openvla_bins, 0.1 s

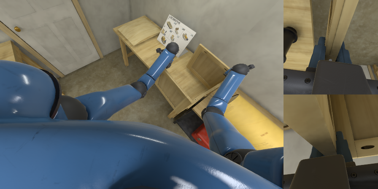R 667 -118 762, 49 9 87, -50 -78 36, 22. L 160 -205 803, -9 28 96, -86 46 -22, 22. Base. Camera 1748, 0 -42 -91

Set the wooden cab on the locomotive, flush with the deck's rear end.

128 128 128 128 128 128 0 128 128 128 128 128 128 0 110 143 126
